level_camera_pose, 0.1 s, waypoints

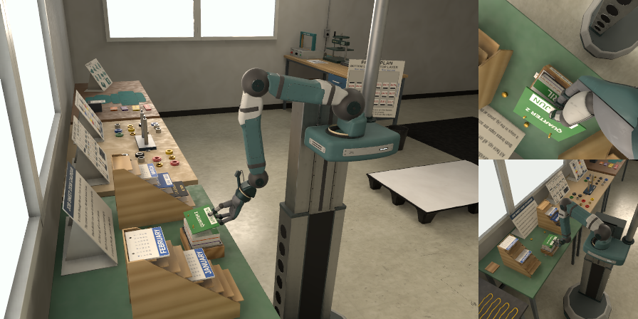R -87 791 1334, -95 25 -19, 23 96 14, 0, tips 15 40 124, 21 52 125, 4 53 124. Base. Camera 1750, 1 38 92, 100 -2 0
R478698584405525481523596514000t500500500i500500500m500500500 B500500500

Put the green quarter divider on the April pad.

R478698584405526482523596514000t503519492i499490496m501494497
